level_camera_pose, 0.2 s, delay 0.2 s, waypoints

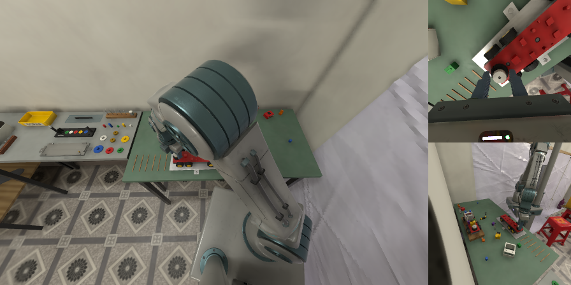R -169 604 328, 0 100 -1, 81 -1 -58, 36. Base. Camera 675, 1 84 54, 100 -1 0
R458651332500600499581499442036 B500500500

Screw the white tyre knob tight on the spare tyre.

R458651332500600500595500530036
